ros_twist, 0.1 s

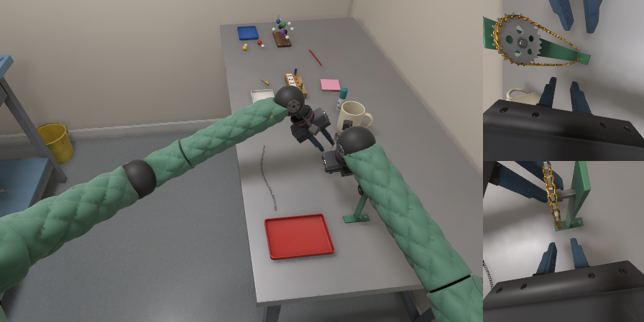R 893 -177 63, 40 17 -90, 60 -79 11, 28. L 973 -110 66, 26 -58 -77, -48 62 -63, 28. Camera 195 -268 794, 58 36 -73, 51 -86 -1

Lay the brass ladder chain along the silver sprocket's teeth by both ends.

right_twist: {linear: {x: -0.016, y: -0.004, z: 0.035}, angular: {x: 0.00, y: 0.00, z: 0.00}}
right_gripper: {position: 0.028}
left_twist: {linear: {x: -0.007, y: 0.022, z: 0.029}, angular: {x: -0.06, y: 0.06, z: -0.09}}
left_gripper: {position: 0.028}
